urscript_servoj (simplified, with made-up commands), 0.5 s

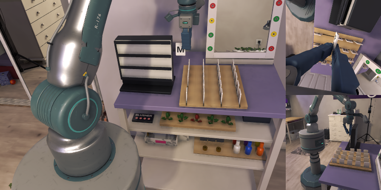R joints 0 32 91 1 57 67, 614 1 213, -1 1 -100, 93 38 -1, 3. Torso joints 162. Camera -179 -437 638, 60 54 -58, 61 -79 -11
servoj([0.0015, 0.5503, 1.5943, 0.0104, 1.0028, 1.1741])
rq_move(247)
set_torso([0.162])

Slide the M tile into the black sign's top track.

servoj([-0.0113, 0.5416, 1.6107, 0.0011, 0.9932, 1.2013])
rq_move(255)
